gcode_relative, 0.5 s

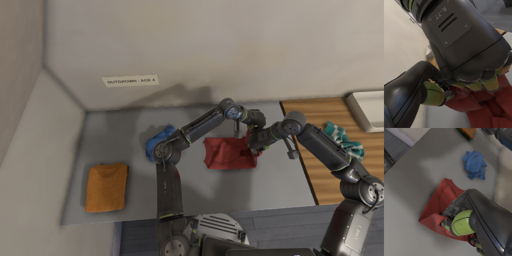R 459 -33 172, 4 -25 -97, -21 95 -25, 0, tips 14 38 124, 20 53 126, 3 53 126, -13 47 121, -27 49 109. L 556 -14 175, 7 -24 -97, -26 93 -25, 1, tips 15 -39 125, 22 -55 127, 4 -56 127, -13 -47 122, -28 -49 109. Base. Camera 121 188 920, 45 10 -89, 22 -98 0

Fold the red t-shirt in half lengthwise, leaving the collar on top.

T1 G91 G1 X-7.3 Y30.9 Z-6.0 A-2.6 B-0.3 C-0.4 S0.0
T2 G91 G1 X-7.2 Y30.9 Z-5.8 A-2.7 B-1.0 C-0.4 S0.0
